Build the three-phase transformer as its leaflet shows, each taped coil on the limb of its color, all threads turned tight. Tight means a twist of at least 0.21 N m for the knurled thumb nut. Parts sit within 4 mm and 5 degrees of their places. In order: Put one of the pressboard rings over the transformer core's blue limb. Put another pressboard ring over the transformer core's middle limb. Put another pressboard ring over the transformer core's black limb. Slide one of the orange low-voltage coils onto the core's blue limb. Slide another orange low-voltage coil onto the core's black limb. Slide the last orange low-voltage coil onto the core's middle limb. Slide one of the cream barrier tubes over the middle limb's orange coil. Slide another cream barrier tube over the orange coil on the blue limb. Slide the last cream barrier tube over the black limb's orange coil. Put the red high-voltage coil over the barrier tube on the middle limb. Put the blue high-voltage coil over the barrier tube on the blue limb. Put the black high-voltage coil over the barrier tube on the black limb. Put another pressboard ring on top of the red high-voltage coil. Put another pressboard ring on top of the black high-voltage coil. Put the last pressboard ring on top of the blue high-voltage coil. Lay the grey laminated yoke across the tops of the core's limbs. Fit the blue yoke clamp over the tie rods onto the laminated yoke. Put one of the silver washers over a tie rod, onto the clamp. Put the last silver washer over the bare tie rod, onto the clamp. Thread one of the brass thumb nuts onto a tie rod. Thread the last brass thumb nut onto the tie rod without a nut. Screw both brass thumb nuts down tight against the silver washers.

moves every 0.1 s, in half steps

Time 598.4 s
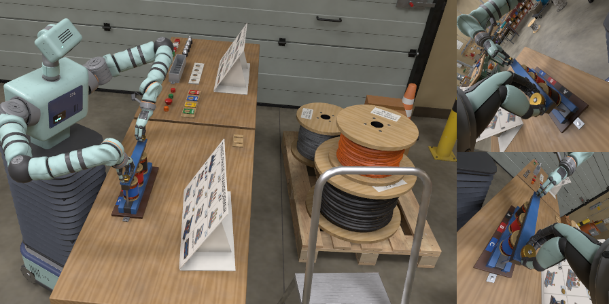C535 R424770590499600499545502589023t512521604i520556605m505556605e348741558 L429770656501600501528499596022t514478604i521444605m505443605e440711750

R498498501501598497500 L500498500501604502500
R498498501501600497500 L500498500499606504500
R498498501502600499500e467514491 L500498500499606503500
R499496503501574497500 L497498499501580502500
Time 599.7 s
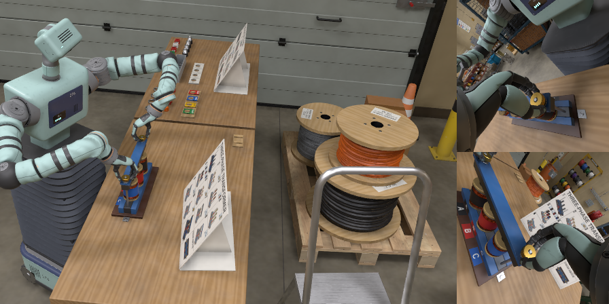C535 R424770590500600500592500540025t513520605i520557605m505557605e338745554 L429770656500600500585500553025t514480605i521443606m505442605e445721740

R498496501499414498500t499498500i500502500m500502500 L499498503500408500500t501501500i500498500m500498500
R499496503499410498500t499497500i500503500m500503500 L497496503497406499500t501503500i500497500m500496500
R499498503500410500500t500497500 L496496501499404498500i500497500m500498500e478446529
R498498501500410500500t500498500i500502500 L496496501500406500500t500502500i500497500
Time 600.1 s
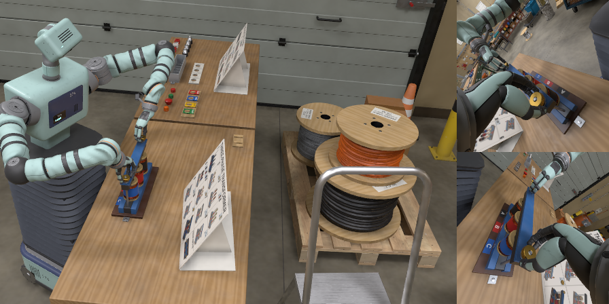C535 R424770590500600501540500592031t513517605i520561605m505561605e347741558 L429770656500600501522499598031t515483605i521439606m505439605e440712750

R498496501497410499500 L496496501498406501500t499501500i499498500m500499500
R498496501497412499500m501501500 L498496501497406499500
R498496501498412501500 L498496501499406498500t498500500i499500500
R498498501498410501500 L497496499499404498500
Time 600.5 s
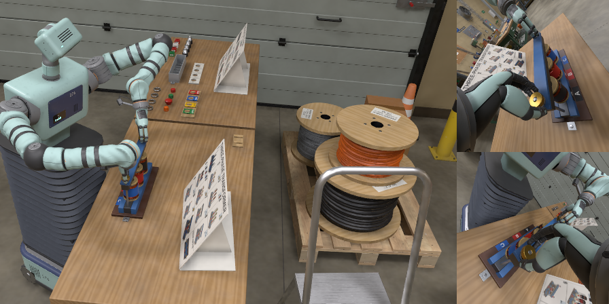C535 R424770590500600501472499596033t513516605i520562605m505562605e361731567 L429770657499600500452499588033t514483605i520437606m505438605e439704745

R498498501497410499500 L497496499499404498500e494454413
R498496501497410499500 L497494499499404498500
R496496501497410499500 L498494501501404497500
R496496501496410499500 L498494501503406497500
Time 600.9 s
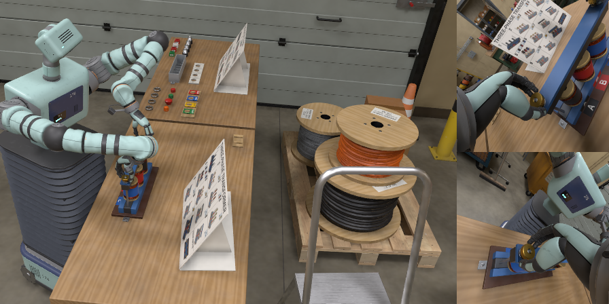C535 R424770590501600502417499556033t513516605i520562605m506562605e373720580 L429770656499600499406499533033t513483605i520438606m505438605e436693726

R496498499496410499500 L498496501503406497500
R496498499496416501500 L498496501503412497500e433442403
R496498499496448501500 L498496501501444497500
L498494501e478486474
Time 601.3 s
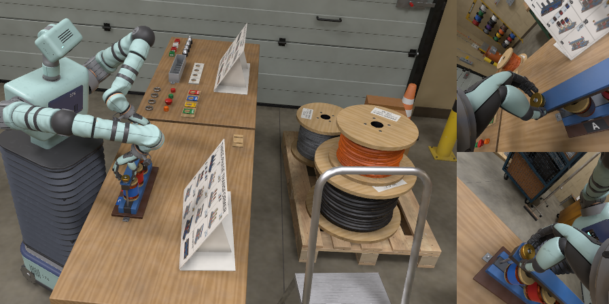C535 R424770590500600501400500506033t513516605i520562605m506562605e377713589 L429770656500600499403500478033t513483605i520438606m505438605e425682708

hold
R497498503500500500500 L499496503502500499500
hold
hold
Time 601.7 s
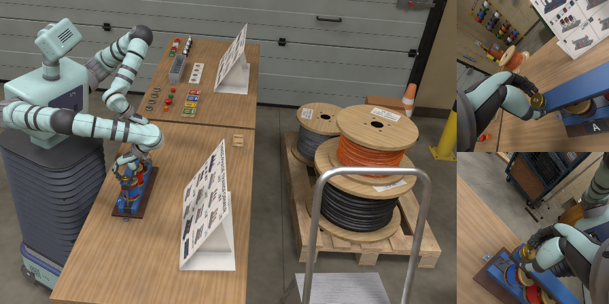C535 R424770590500600500400500503033t513516605i520562605m506562605e377713589 L429770656500600500404500474033t513483605i520438606m505438605e423681707

Rt500503500i500497500m500497500 L498498501t500496500i500504500m500503500
R496498501500502500500t500509500i500495500m500492500 L498498501500502500500t500494500i500506500m500508500
R496498501500506500500t500506500i500495500m500495500 L498496501500506500500i500506500m500510500
R496498501500514500500t500502500i500495500 L498496501500516500500t500500499i500506500m500505500
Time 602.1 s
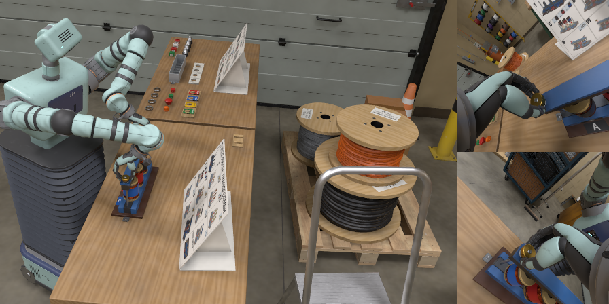C535 R424770590500600500400500506025t513520605i520558606m506558606e377713589 L429770656500600500403500477025t513481605i520442606m505443606e424681707

R496498501499548498500t500504499i500498499m500498499 L498498501500550500500t500496499i500503499m500501499
R496498501499582498500t501510498i499496499m500495498 L498500501500586500500t501489498i499504499m500503498
R496498501500598500500t502515496i498494498m500492497 L498498501498602501500t501483496i499507498m500506497
R496500501501600502500t502517495i498492498m499491497e461560438 L499498503498606501500t501482495i499507498m500508497
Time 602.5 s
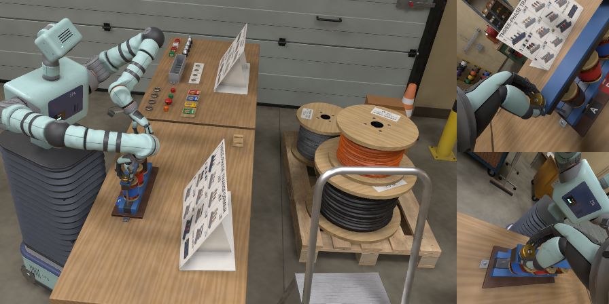C535 R424770590500600499423501563023t512522604i520557605m506557605e373719581 L429770656500600500409500541023t513479604i520444605m505443605e433689723

R496498501500600500500 L499498503500606500500i499508498
R496498501502600499500 L498498501500606500500m500508497
R496498501502598499500 L498498501499602503500
R496498501502596499500m500493498 L499498503499600503500
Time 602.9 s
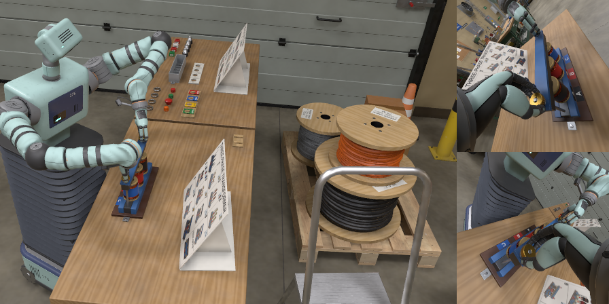C535 R424770589500600499478501598023t512522604i520557605m505556605e360733566 L429770656500600501457499590022t513478604i520444605m505444605e438702745

R496498501502592499500 L499498503499596503500
R496498501501588497500 L500498500499592503500e514546516
R497498503499590498500 L500498500498594501500
R499498503500596500500 L500498500499602503500
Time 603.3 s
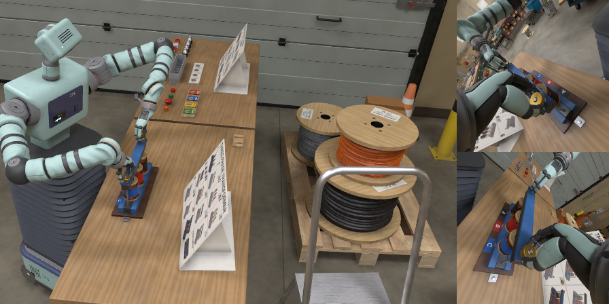C535 R424770589499600499547501588023t512522604i520557605m505557605e346742557 L429770656501600501528499596022t514478604i520443606m505443605e440711749

R499498503502600499500 L497498499499606504500
R499498503501600497500 L497498499499606503500
R499498503501576497500 L497498499499582503500
R499496503501536497500 L497498499501540502500
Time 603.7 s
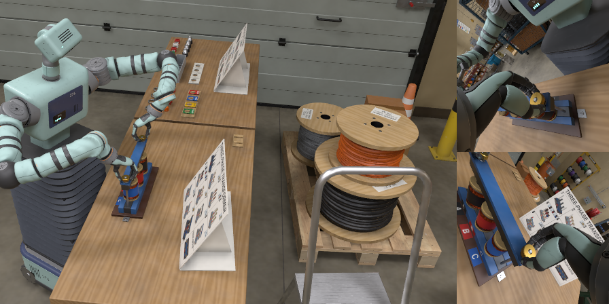C535 R424770589500600500594500535023t512522604i520557605m505557605e337745554 L429770656500600500587500549022t514478604i520443606m505443605e445721738

hold
Lt499484495i498509497
hold
R499498503500496500500t501508498i500496499m500496499 L498496501500496500500t499492498i499505499m500504499
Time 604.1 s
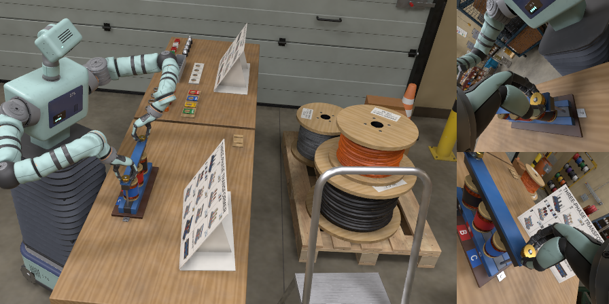C535 R424770590501600500594499534023t512522604i520557605m505557605e336745554 L429770656500600500588500548022t514479604i520444605m505444605e445721737

R499498503500488500500t501500500i500500501m500499500 L498496501500488500500t500499500i501500500m500499500
R499498503499466503500t500499500i500501500m500501500 L498498501500464500500t500501500i500499500e495488521
R499498503499434503500t500499500i500502500m500502500 L498498501500428500500t500501500i500498500m500498500
R497498503500412500500t499499500i500502500m500503500 L499498503500404500500t501501500i500498500m500498500
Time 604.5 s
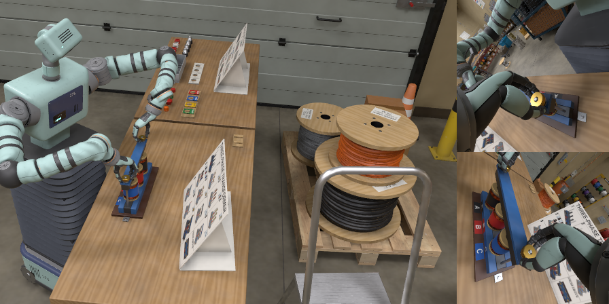C535 R424771590499600500576501565027t513519605i520559606m505559606e339744555 L429770656500600501562499579027t513481605i520441606m505442605e444718743

R496496501500404500500t499498500i500503500m500503500 L497498503500398500500t501502500i500497500m500497500
R498496501500406500500t499497500i500503500m500503500 L497496503499398498500t501503500i500497500m500497500
R500496500500410500500 L496496501497402499500t500502500i500497500
R498498501500412500500t500499500 L496496501498406501500t499501500e486456486
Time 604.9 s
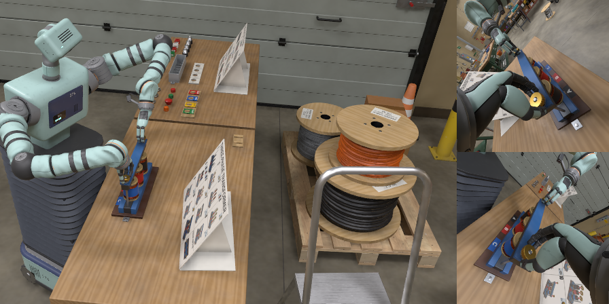C535 R424770590500600500514500599033t512517605i520562606m505562606e350739559 L429770656499600501491499600033t514483604i521438606m505439605e439707750

R499498503500410500500t501500500m501501500 L496496501500404500500
R499496503497408499500 L498496501499402498500i499500500
R498496501497408499500 L500496500499398496500t499500500
R498496501498406501500 L497496499499396496500
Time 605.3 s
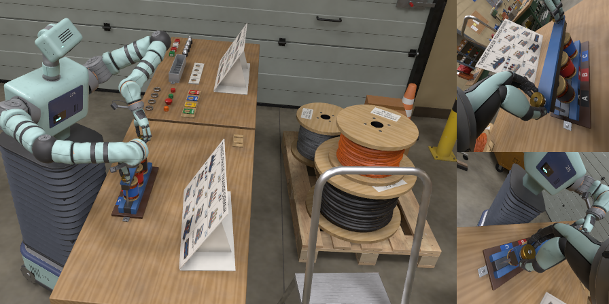C535 R424770590500600501446499584033t513517605i520562606m506562606e365728570 L429770656499600500424499565033t513483604i520437606m505438605e438699739

R496496501498404501500 L497496499501396497500e472436385
R496496501497404499500 L498496501501396497500
R496496499496404499500 L498494501503396497500
R496496499496416499500 L496494501503410497500
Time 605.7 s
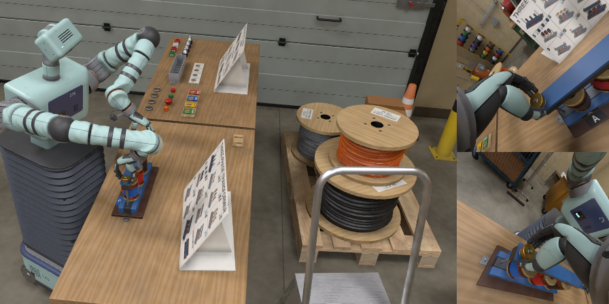C535 R424770590500600501404500528033t513517605i520562606m506562606e376717585 L429770656499600499400499493033t513483605i520437606m505438605e429685715

R496498501498452501500 L496494501501450497500
L498496501501484497500
R496498501
hold
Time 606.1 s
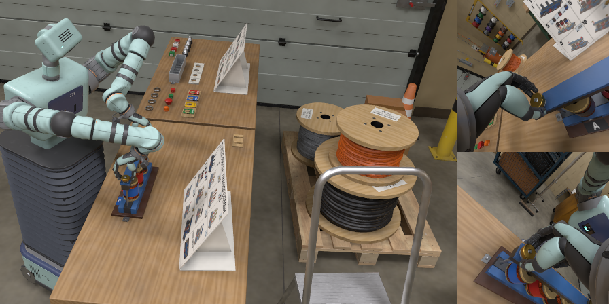C535 R424770590500600501401500515033t513517605i520562606m506562606e377714588 L429770656500600500402500479033t513483605i520437606m505438605e425682708

hold
Rt500504500i500495500m500495500 L498496501500502500500t500496500i500505500m500504500
R496498501497502499500t500505500i500494500m500494500 Lt500490500i500510500m500509500
R497498503497506499500t500505500i500494500m500494500 L498498501500504500500t500497500i500502500m500501500
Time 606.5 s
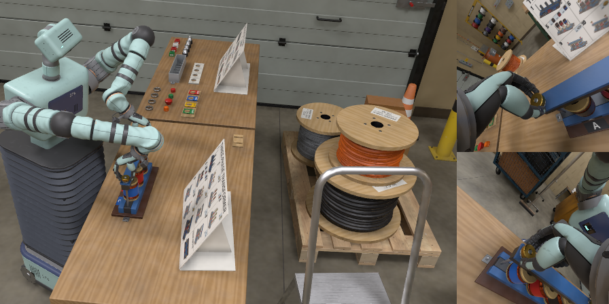C535 R424770590500600500401500516026t513520605i520558606m506558606e377714587 L429770656500600500402500480025t513480605i520443606m505443606e425682708

R497498503500514500500t500505500i500496500 L498498501500516500500t501493498i500501499m500501499
R496498501500548500500t500505499i499496499m500497499 L498498501500552500500t501487496i499504498m500504497
R497498503500582500500t501512497i499494498m500494497 L499500503500586500500t501485496i499507498m500506498
R497498503502598499500t503517495i498491497m499492496 L499498503500602500500m500506498
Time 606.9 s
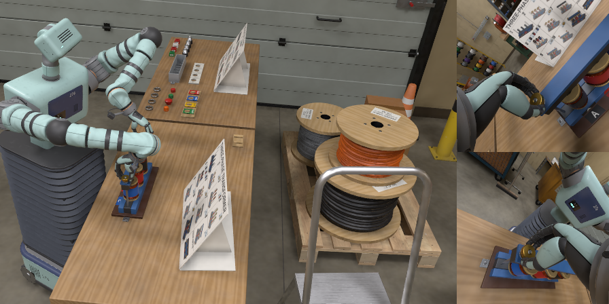C535 R424770590500600499418501557023t512521605i521557606m506557605e374719582 L428770656500600500404500527023t514478604i520443605m505442605e431687718

R496498501502602499500e451564428 L499498503498606501500t500485496i500507498m500508498
R496498501500602500500t502517495i498490497m499492497 L499498503498608501500
R496498501500600500500m500492498 L499498503500606500500m500507498
R496498501502598499500 L499498503501602502500
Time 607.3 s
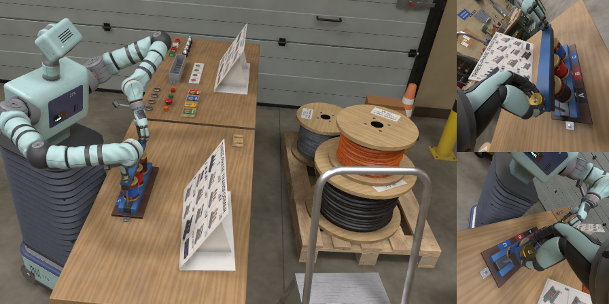C535 R424770590500600499472501596023t513521604i520556605m505556605e361732567 L428770656500600501445499584023t513478604i520444605m505443605e438701742

R496498501502594499500 L499498503499600503500
R496498501502592499500 L500498500496596501500e508544529
R498498501502590499500 L502498499498594501500
R498498501502590499500 L500498500499596503500
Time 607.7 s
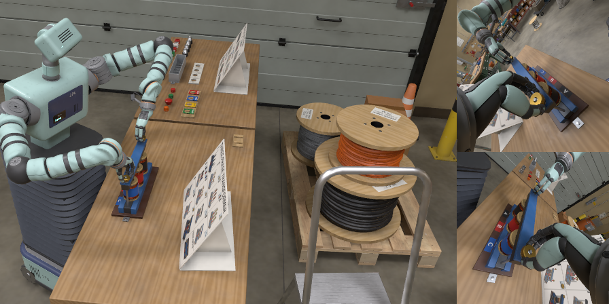C535 R424770590500600499542501591023t512521604i520556605m505556606e347742558 L429770656501600501516499599022t514478604i521443605m505443605e440709750

R498498501502596499500 L499498498499602503500
R498498501500600500500e459520487 L499498498499606503500
R496498501500600500500 L497498499499606503500
R497498503502576499500 L497498499499584503500
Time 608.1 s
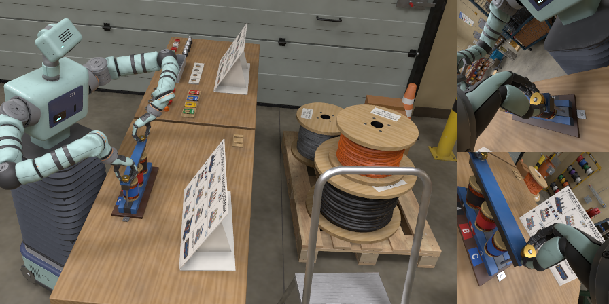C535 R424770590500600500595500530023t512521604i520556605m505556606e337746554 L429770656500600500586500552022t514478604i521443605m505443605e445720740

R499496503501536497500 L497498499501540502500
L496498499500510500500t498486496i498507499
hold
hold
hold
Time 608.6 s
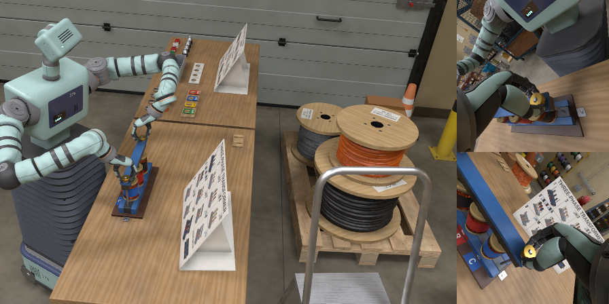C535 R424770590500600500598499522023t512521604i520556605m505556606e337746554 L429770656500600500590500543023t514478604i520443605m505443605e445722736

R496498501500492500500t502513497i499493499m500494498 L497498499500492500500t498489497i499505499m500505498
R496498501500480500500t501504499i500498499m500498499 L497498499500480500500t499496499i500502499m500502499
R499496503498452501500t500499500i500501500m500501500 L497498499500450500500t500501500i500499500m500499500
R498498501499424503500t500499500m500501500 L497498499502420499500m500499500
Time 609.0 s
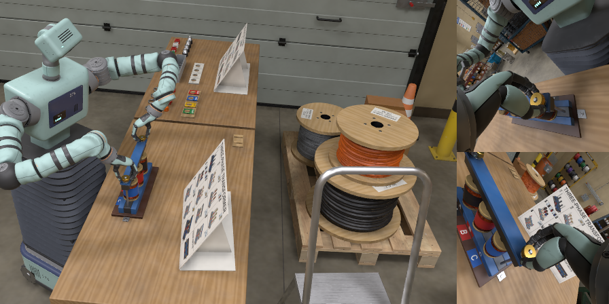C535 R424770590500600500592500540025t513520604i520557605m505557606e337746554 L429770656500600500580500560025t514480604i520442605m505443605e445721740

R498498501500414500500t500498500i500502500m500502500 L498498501500406500500t500501500i500498500m500498500e482464555
R499496503502412499500t499498500i500502500m500502500 L497496503498404501500t501501500i500498500m500497500
R496496501500410500500t499496500i500504500m500504500 L497494503498406501500t501502500i500497500
R498498501499410498500i500503500 L496496501500406500500
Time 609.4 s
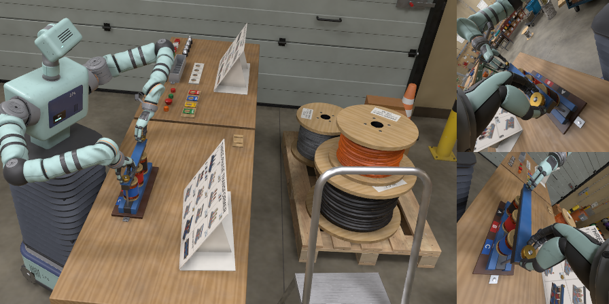C535 R424771590499600500546500589030t512517605i520560605m505560606e346742557 L429770656500600501521499598029t514482604i520440605m505440605e440711750

R500496500499412498500t500499500 L496498501499406498500t500501500m500499500
R498496501498412501500 L497496499499406498500t499501500
R498498501498410501500 L497496499497406499500m500499500
R498498501497410499500 L498496501499404498500t499501500
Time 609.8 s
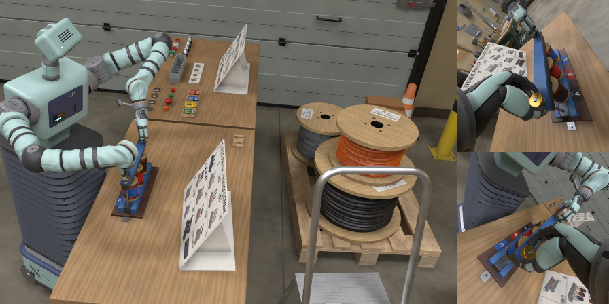C535 R424771590500600501487499599034t512516605i520562605m505562606e360733565 L429770656499600501459499591032t514483604i520438605m505439605e439703745

R499496503497412499500 L498496501499404498500t499501500e492452412
R496496501497410499500m501500499 L497496499501406497500
R496496499497410499500 L497496499501406497500
R496496501496410499500 L498494501501404497500
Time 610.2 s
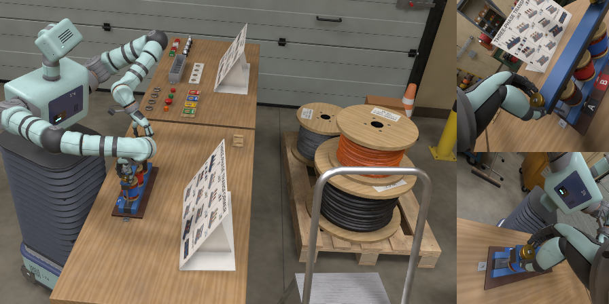C535 R424770590501600502422499562033t512516605i520562605m506562605e372722578 L429771656499600499405499533033t513484604i520438605m505438605e435692725

R496498501496410499500 L498494501503404497500
R496498501496416501500 L496496501503412497500e433446403
R496498499496448501500 L496496501501446497500e448462438
R496498499498482501500 L498494501501480497500
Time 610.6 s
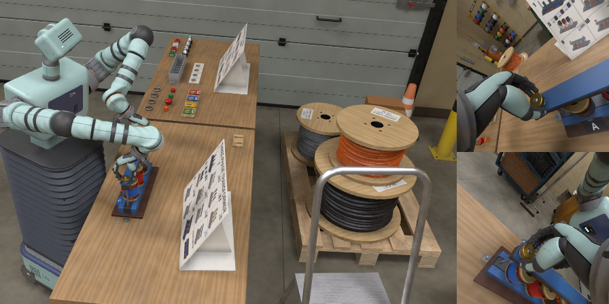C535 R424770590500600501401500511033t512516605i520562605m506562605e377714588 L429770656500600499403500474033t513484604i520438605m505438605e423681707

R496498501 L499496503502496499500
L501498502
Rt501503500i500497500m500498500 Lt500497500i500503500m501502500
Rt501509500i500495500m500492500 Lt500492500i500508500m501507500
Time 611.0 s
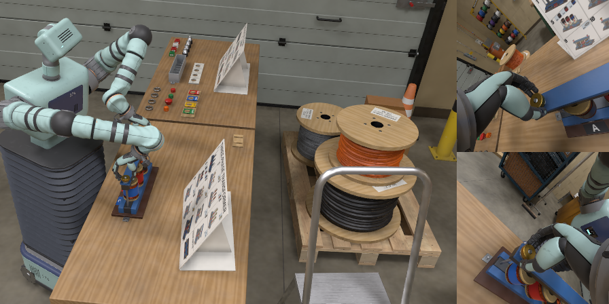C535 R424770590500600500400500510032t512517605i520561605m506562605e377714588 L429770656500600500404500472032t513483604i520439605m505439605e422681706

R496498501500502500500t500506500i500495500m500490500 L496496501500502500500t500498500i500501500m500501500
R496498501500506500500t500505500i500494500m500495500 L498496501500506500500t500494499i500501500m500501500
R497498503499514498500t500504499i499498499m499499499 L498498501500516500500t500490498i499503499m499502499
R499498503499548498500t501511497i499496499m499497498 L500498500500550500500t501487496i499505498m500504498
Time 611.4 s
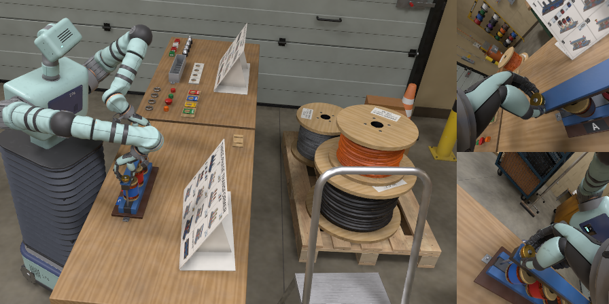C535 R424770590500600500401500515025t512520605i520557606m506557606e377714587 L428770656500600500402500478025t513479604i520442605m505441605e423681707

R499498503500582500500t502516495i499494498m499494497 L501498502500588500500i499505498m500504498
R497498503501598502500t502516495i499492498m500493497 L499498504500604500500t500485496i499507498m500507498
R497498503500600500500e454560431 L499498503498606501500t500484496
R494498502500600500500 L499498503498606501500
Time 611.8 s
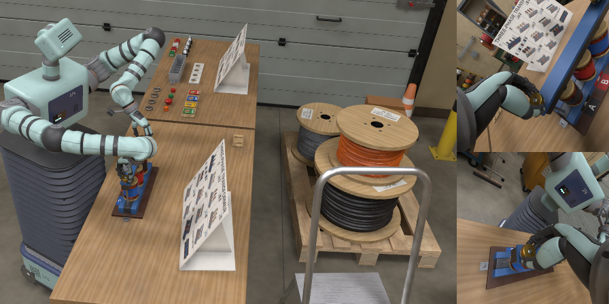C535 R424771590500600499434501575023t513522604i521558605m505557605e370724575 L428770656500600500413500549023t514479604i520444604m505443604e435692728

R494498502502602499500 L499498503498606501500t499484496
R496498501502598499500 L499498503500602500500
R497498503502594499500 L501498502501598502500
R497498503502590499500 L501498502499596503500
